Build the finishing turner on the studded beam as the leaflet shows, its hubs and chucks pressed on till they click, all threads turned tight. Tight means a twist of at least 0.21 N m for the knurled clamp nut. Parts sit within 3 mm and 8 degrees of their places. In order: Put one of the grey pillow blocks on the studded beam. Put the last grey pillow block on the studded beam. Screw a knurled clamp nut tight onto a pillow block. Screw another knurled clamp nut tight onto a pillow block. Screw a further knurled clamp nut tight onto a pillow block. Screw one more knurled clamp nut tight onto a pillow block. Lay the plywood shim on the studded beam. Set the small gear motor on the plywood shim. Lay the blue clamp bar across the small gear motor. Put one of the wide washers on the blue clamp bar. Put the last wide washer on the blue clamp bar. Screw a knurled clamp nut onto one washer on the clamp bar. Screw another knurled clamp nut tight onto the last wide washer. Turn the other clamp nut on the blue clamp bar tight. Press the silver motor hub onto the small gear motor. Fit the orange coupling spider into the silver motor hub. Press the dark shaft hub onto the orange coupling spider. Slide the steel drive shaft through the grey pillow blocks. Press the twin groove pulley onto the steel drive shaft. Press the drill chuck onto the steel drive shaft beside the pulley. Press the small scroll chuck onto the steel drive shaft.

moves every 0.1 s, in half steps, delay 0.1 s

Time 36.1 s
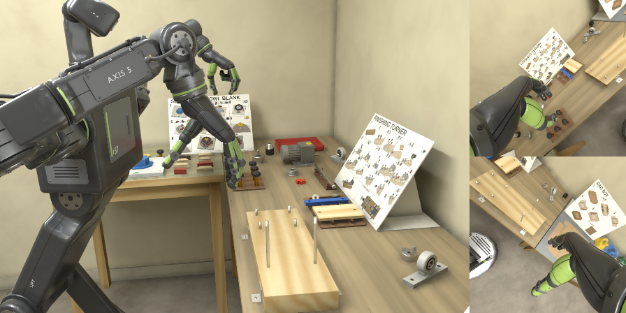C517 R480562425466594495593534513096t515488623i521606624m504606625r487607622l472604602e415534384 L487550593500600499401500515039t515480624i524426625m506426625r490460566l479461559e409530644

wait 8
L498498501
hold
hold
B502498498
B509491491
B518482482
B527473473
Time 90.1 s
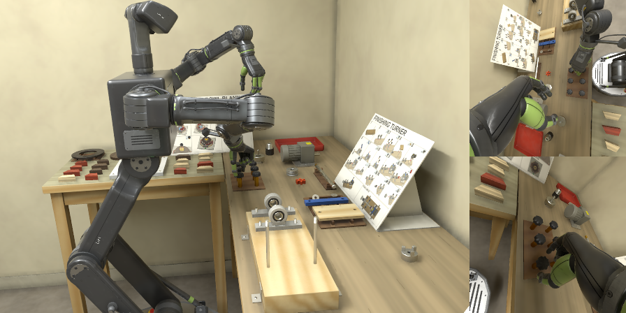C517 R497632621499600501545499589030t515516624i515577625m506544574r490540566l478539560e512558530 L509561662477594525437466570040t515481624i523425626m506426625r490459566l479461560e453535710

R497506499
R497502499
hold
hold
Rt500507500i500495500
Rt500513500i500489500
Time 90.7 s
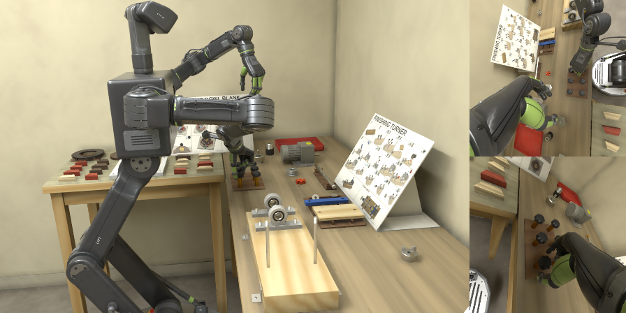C517 R497633621500600501545499589030t515516624i515577625m506544574r490540566l478539560e512559530 L509561662477594525437466570040t515481624i523425626m506426625r490459566l479461560e453535710

Rt500512500i500489500
Rt500511500i500489500
Rt500501499i500498499r500500499
Rt501505498i501494498m500500498r500500498l501500498
Rt501508497i502492497m500500497r500500497
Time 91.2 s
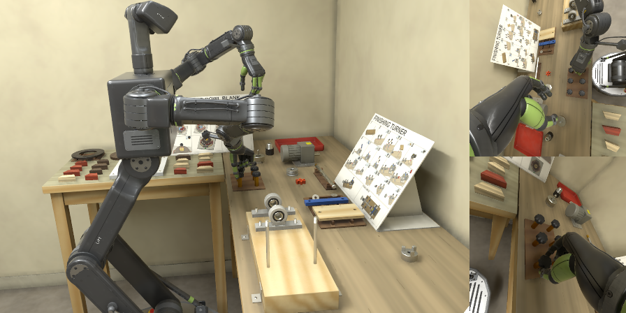C517 R497633621500600501545499589015t515526625i515568625m506544574r490540566l478539559e512559530 L509561662477594525437466570040t515481624i523425626m506426625r490459566l479461560e453535710

R499492496i501493498m500500497r500500497l501500497
R497482497t500509498i500492498m500500497r500500497
R497468499i500492498m500500497r500500497l501500498
R499454496m500500497r500500497l500500498
R503438489500498500500m500500497r500500497l500500498e500448487 Le502500499
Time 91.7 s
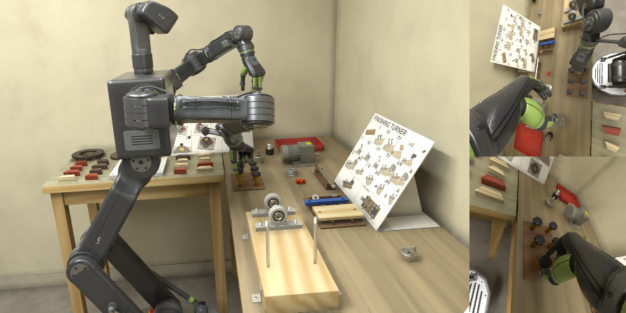C517 R497627620500600501545499589014t515527624i515567625m506544568r490540561l479540555e512555529 L509561662477594525437466570040t515481624i523425626m506426625r490459566l479461560e453535710

R506424479500494500500e499432475
R509420463500488500500m500500497r500501497l500501498e494426454
R515422449500484500500e487426437
R521430435500478500500m500500497l500501498
R522440424501476502500
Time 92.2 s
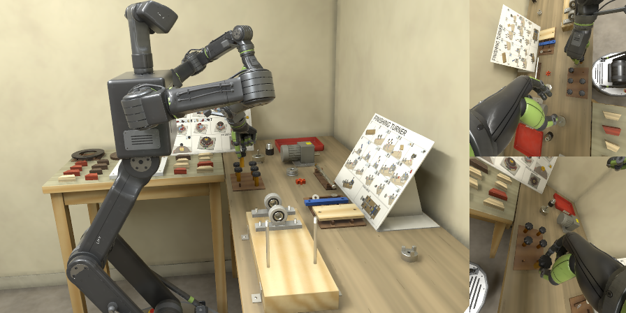C517 R501609611500600501536499593014t515527624i515567625m506544565r490540557l479540553e511539519 L509561662477594525437466570040t515481624i523425626m506426625r490459566l479461560e453535710

R525452419501476502500m500501498r499501499l500501499
R527458414500474500500
R528466409498474501500
R528474409498474501500r500502499
R529480407500474500500
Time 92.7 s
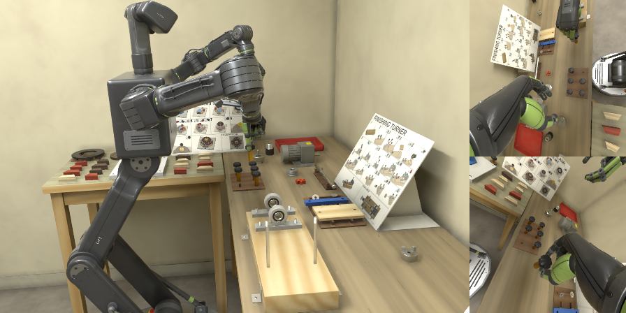C517 R508597589500600501513499599014t515527624i515567625m506545562r490541556l478542551e501530493 L509561662477594525437466570040t515481624i523425626m506426625r490459566l479461560e453535710

R531484406501474502500
R529488407499474503500
R530492409498476501500e464526451
R530498409498476501500e466522458
R529502407498474501500e470524465
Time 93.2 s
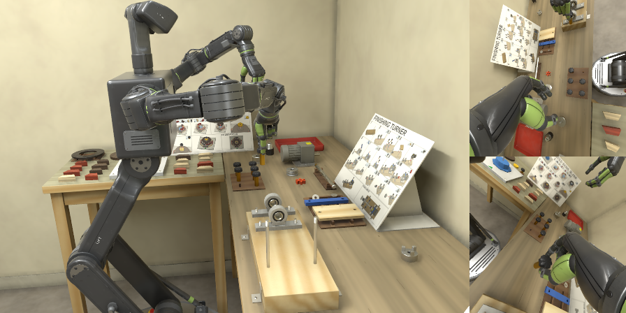C517 R517594564500600502490498599014t515527624i515567625m506545562r490543556l478542551e490539474 L509561662477594525437466570040t515481624i523425626m506426625r490459566l479461560e453535710

R532504402498474501500e475524472
R532508402498474501500e481520481
R531514404498474501500e488518487
R531520406498474501500e494514494
R530526409498474501500e497514497
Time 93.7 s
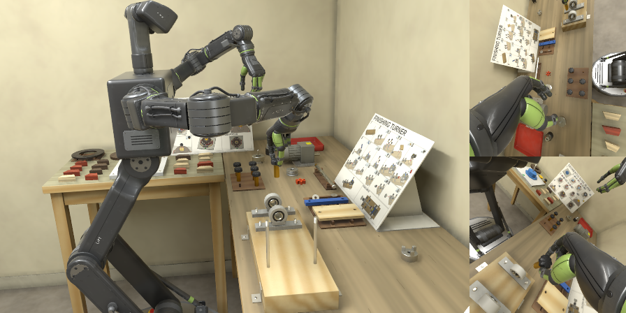C517 R528597536500600502464498593014t515527624i515567625m506545562r490543556l478542551e482546466 L509561662477594525437466570040t515481624i523425626m506426625r490459566l479461560e453535710

R529532413498474501500e503514501
R525542419497476499500e511514507
R522552430497480499500
R517556447498486501500
R512550465498492501500
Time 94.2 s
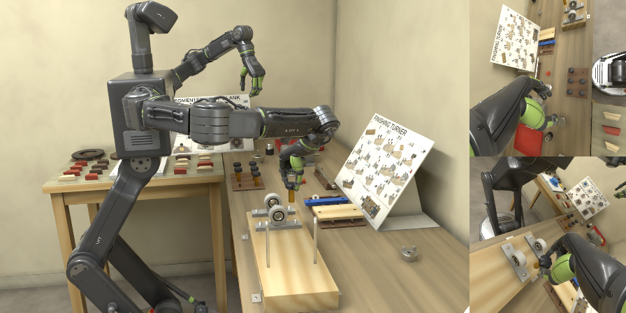C517 R535609516500600502446498584014t515527624i515567625m506545562r490543556l478542551e484551467 L509561662477594525437466570040t515481624i523425626m506426625r490459566l479461560e453535710

R504538480497496499500
R500520492
R499506498
hold
R498498501
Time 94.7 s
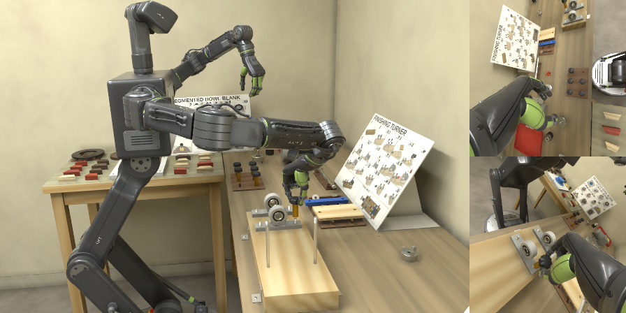C517 R536615513500600501445499583014t515527624i515567625m506545562r490543556l478542551e485553468 L509561662477594525437466570040t515481624i523425626m506426625r490459566l479461560e453535710

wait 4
R497498503
hold
hold
hold
R497500499t499509498i502491498
R499504498503500501500
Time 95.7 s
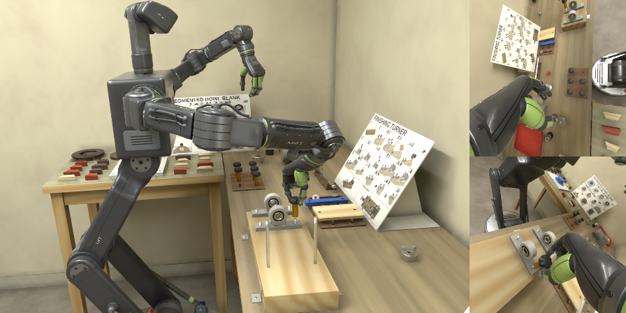C517 R536615513500600501445500584014t515527624i515567625m506545562r490543556l478542551e485553468 L509561662477594525437466570040t515481624i523425626m506426625r490459566l479461560e453535710

R499508498
R498508501
R498508501
R498508501
R498508501
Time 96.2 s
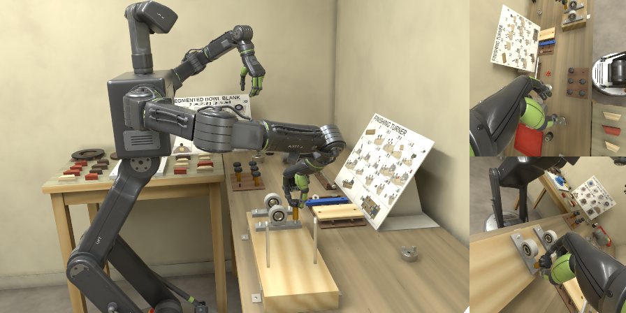C517 R536618513500600502445498584014t514527624i516567625m506545562r490543556l478542551e485555468 L510561662477594525437466570040t515481624i523425626m506426625r490459566l479461560e453535710

R498506501
R498504501
R498502501
Rt502509498
L498498501
hold
R497500499t500505499i500496499
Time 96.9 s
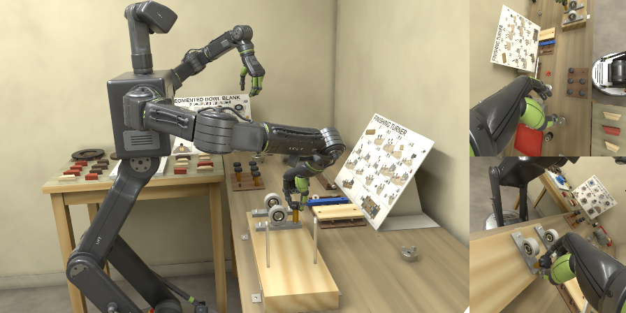C517 R536619513500600502445498584014t515527624i516567625m506545562r490543556l478542551e485555469 L509560662477594525437466570040t515481624i523425626m506426625r490459566l479461560e453535710

R500496494497500499500t500501500i500499500
R503494491t500498500i500502500
R505494488t500495500i500503500
R512496490t500492500i500503500m500499502r500499502l500500501
R523498495i500502500m500498507r500498504
R532498494i500501500m500498507r500499503l501498505
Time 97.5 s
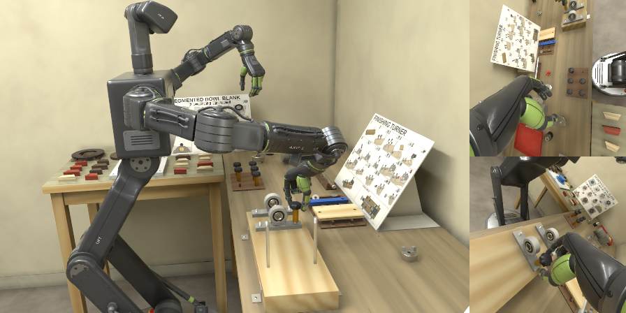C517 R538619511500600501445499583023t514522624i515576626m506545563r490543556l478542551e486555469 L509560662477594525437466570040t515481624i523425626m506426625r490459566l479461560e453535710

R531498486m500499507r500499506l500499503e522498523
R521500474i500495499m500500505l501497504e513496515
R509500463m500501504r500499505l501498503
R494500460i501491499r500500502l501499504
R473500462t501499501i502492500r500500502l500500502
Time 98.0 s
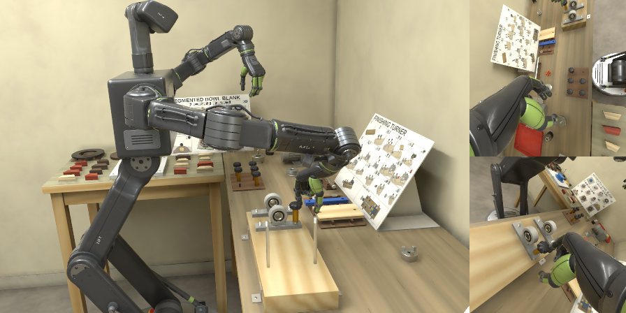C517 R545619508501600501445499584028t514519624i513581625m506543573r490540564l479538557e490555473 L510561662477594525437466570040t515481624i523425626m506426625r490459566l479461560e453535711

R456500472i502494500l500501501
R452502494
R461500516i501505502
R476500531i500507502
R492498536i500506501
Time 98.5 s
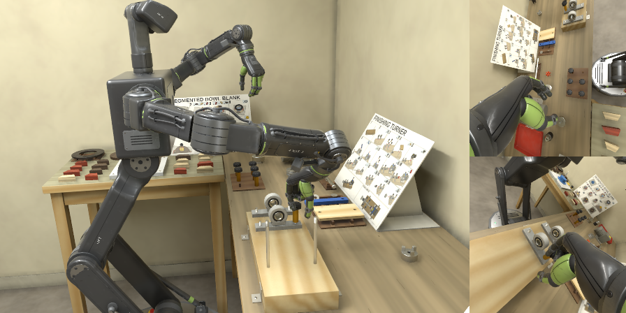C517 R537619503501600501445500584024t515518625i516571625m506544574r490540566l479539559e483555467 L509560661478594526437466570040t515481624i523425626m506426625r490459566l479461560e453535710

R507498536i499506500
R520498531i498506500e523496520
R531498518
R532498502
R527498487i499498500
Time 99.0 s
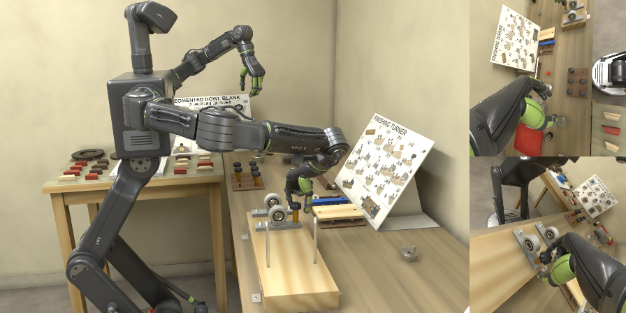C517 R541619511500600501445499583029t515518625i515580626m506544574r490540566l479539559e489555472 L509561662477594525437466570040t515481624i523425626m506426625r490459566l479461560e453535710

R521498473i499496499
R509498463i500495499
R492498463i501493499
R474500464i502491500
R456500472i502493500
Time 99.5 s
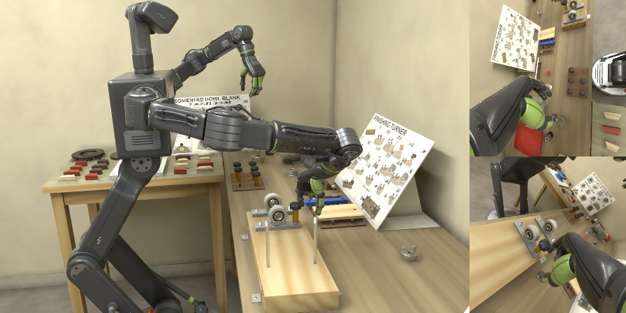C517 R546619506501600501446500584029t515518625i513580625m506544574r490540566l479539559e490556473 L510561662477594525437466570040t515481624i523425626m506426625r490459566l479461560e453535711

R450502493
R459502515i501505501
R474502531i501507501e496494495
R492500536i500506501
R508496537i499505501
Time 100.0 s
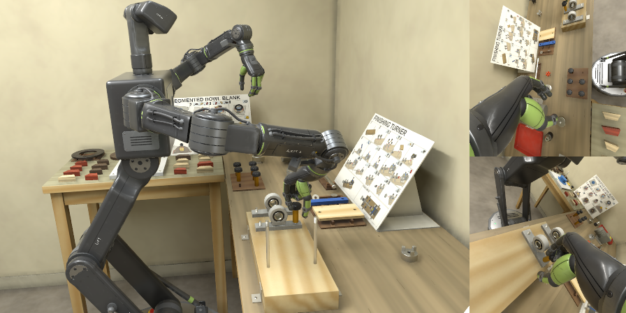C517 R536619505501600501445500584025t515518625i516572625m506544574r490540566l479539559e483555467 L509560661478594526437466570040t515481624i523425626m506426625r490459566l479461560e453536710

R520496529i498505501
R529498518i498502500
R532498502
R529498487i499497499
R519498473i500497499
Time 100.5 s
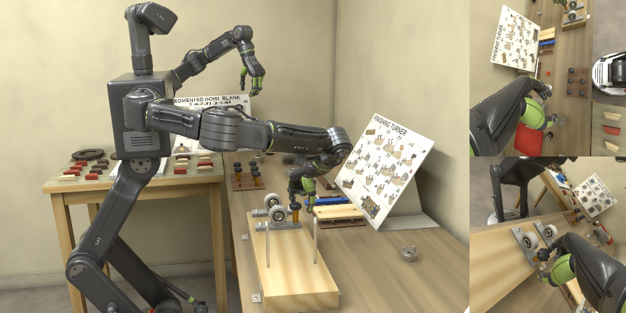C517 R542619511500600501445499583029t515518625i515581626m506544574r490540566l479539559e490556473 L510561662477594525437466570040t515481624i523425626m506426625r490459566l479461560e453536710

R508498464i500494499
R494498462i501492500
R473498462i502491500
R456500472i503492500e473492473
R450502495i502500500
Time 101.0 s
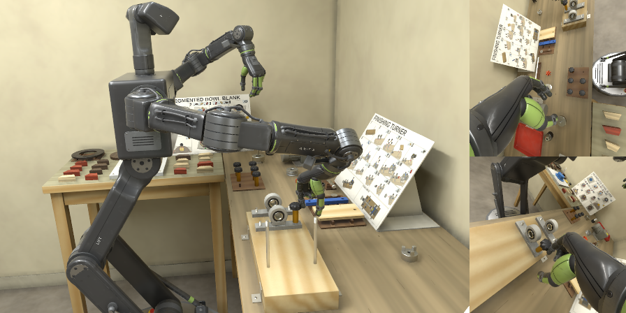C517 R544619504501600501446500584025t515518625i514572625m506544574r490540566l479539559e488556471 L510561662477594525437466570040t515481624i523425626m506426625r490459566l479461560e453536710

R461500516i501505501
R476502531i500507501
R492498536i499505501
R507498536
R520498531i498505500
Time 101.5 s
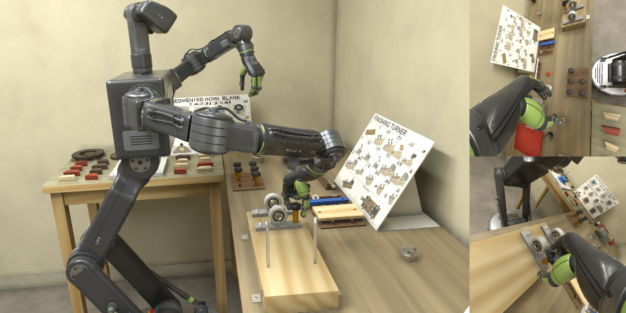C517 R536619508500600501445500583026t515518625i517574626m506544574r490540566l479539559e485555468 L509560661477594525437466570040t515481624i523425626m506426625r490459566l479461560e453535710

R531498518i498502500
R534498502i498499499
R529498487i498497499
R519498473i499495500
R508498464i500495500
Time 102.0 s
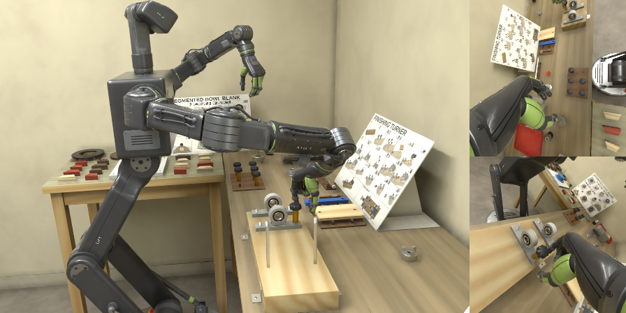C517 R543619510500600501445499583029t515518625i514580625m506544574r490540566l479539559e490556473 L510561662477594525437466570040t515481624i523425626m506426625r490459566l479461560e453535710

R494498462i502493500e499494496
R473500462i502491500
R463500470i502493500
R472502486i501500500
Ri501503500
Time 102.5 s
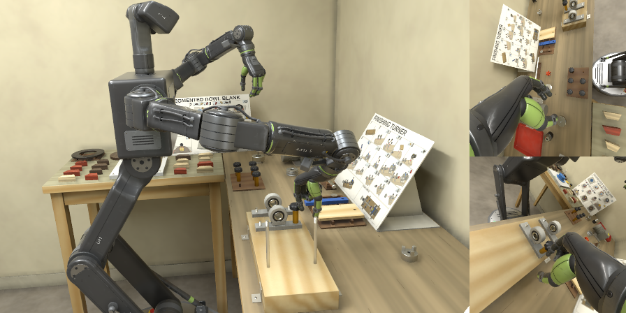C517 R542619502501600501446500584024t515518625i515570625m506544574r490540566l479539559e487555470 L510561662477594525437466570040t515481624i523425626m506426625r490459566l479461560e453535711

R499498503i500503500
Ri500503500
Ri499503501
Ri499504501
R495498504
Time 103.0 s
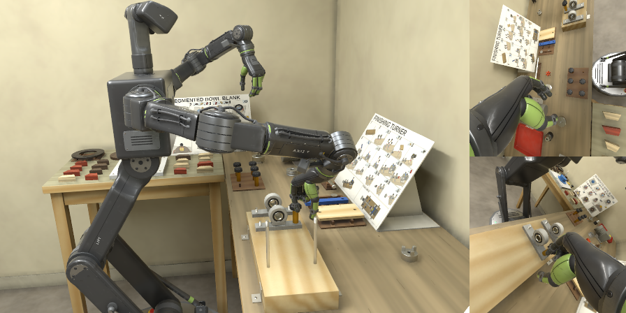C517 R541619502500600501445499583025t515518625i516573625m506544574r490540566l479539559e487555470 L510561662477594525437466570040t515481624i523425626m506426625r490459566l479461560e453535710

R489498506i499504500
R487498506i499505500
R486498509i499506500
R486498509i499507500
R488498510i499508500
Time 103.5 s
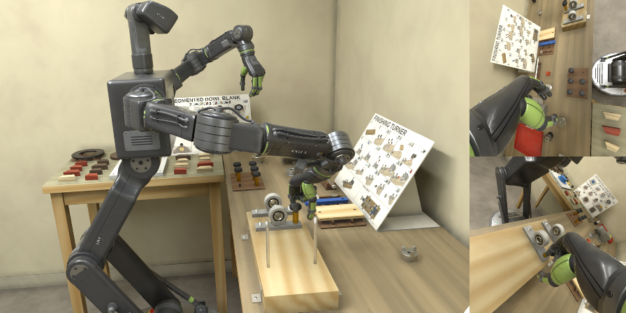C517 R538620502500600501445499583025t515518625i515571625m506544574r490540566l479539559e485555468 L509560661477594525437466570040t515481624i523425626m506426625r490459566l479461560e453535710

R489498512i499509500
R490496514i498509500
R492496515
R494496514
R496496514
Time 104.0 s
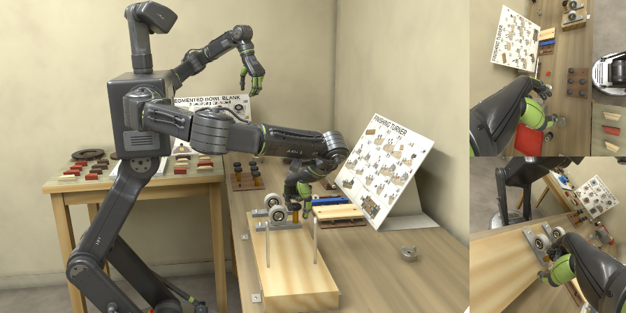C517 R536620504500600501445500583027t515518625i515577625m506544574r490540566l479539559e483555467 L509560662477594525437466570040t515481624i523425626m506426625r490459566l479461560e453535710

R497496516i499504501
R497496516i499502501
R500496515i499500500
R502498514i499499500
R502498514i499498500
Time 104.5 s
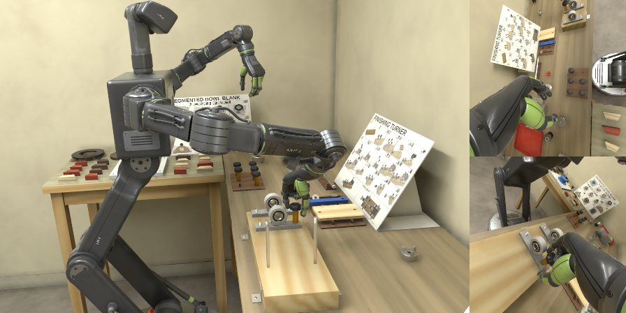C517 R536619507500600501445500583029t515518625i515579626m506544574r490540566l479539559e484555467 L509560662477594525437466570040t515481624i523425626m506426625r490459566l479461560e453535710

R504498511i499498500
R505498509i500497499
R507496508
R509496508i500497499
R509498508i500496500
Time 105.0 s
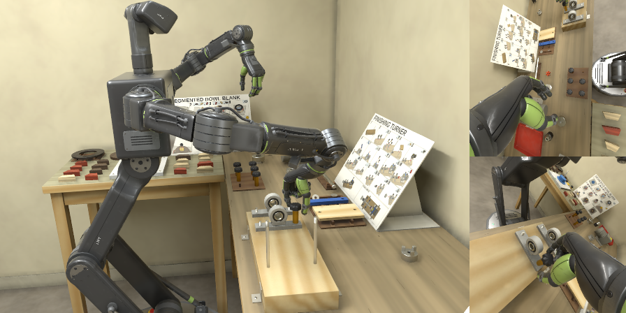C517 R537620510500600501445499583028t515518625i515578625m506544574r490540566l479539559e485555468 L509560662477594525437466570040t515481624i523425626m506426625r490459566l479461560e453535710

R510498505
R511498503i500496500
R511498501i500495500
R510498497i500495499
R507498496i500495499
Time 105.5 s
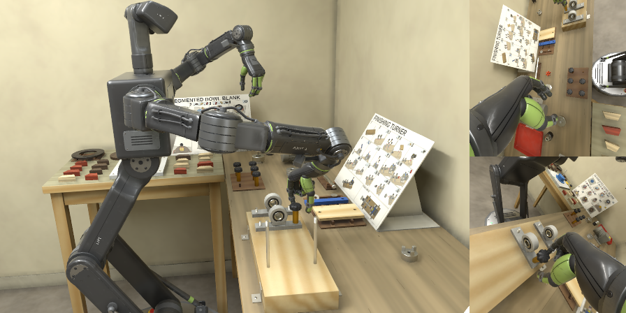C517 R540619512500600501445499583027t515518625i515577626m506544574r490540566l479539559e488556471 L509561662477594525437466570040t515481624i523425626m506426625r490459566l479461560e453535710

R507498496
R508498493
R510498491
R507500489i501494500
R507500487i502493500
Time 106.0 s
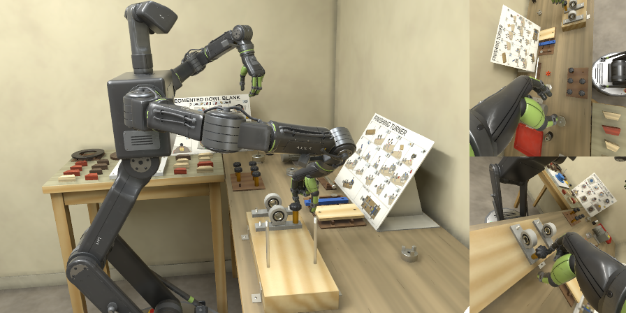C517 R543619511501600501445499584027t515518625i514576625m506544574r490540566l479539559e490556473 L509561662477594525437466570040t515481624i523425626m506426625r490459566l479461560e453535710

R503498489e506494506
R502498487
R500498485
R498500486
R499500484
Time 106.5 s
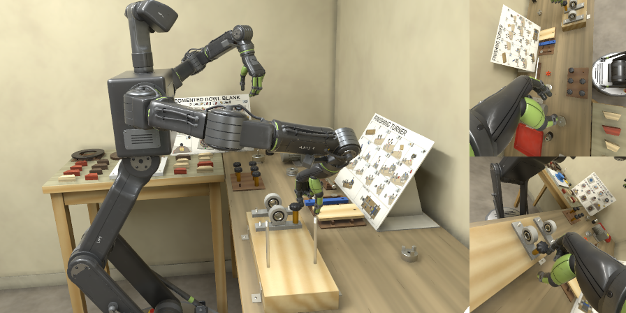C517 R545619509501600501445499584027t515518625i515575625m506544574r490540566l479539559e491555474 L510561662477594525437466570040t515481624i523425626m506426625r490459566l479461560e453535711

R497500482
R493500483
R493500483
R491500484i502497500
R486502483
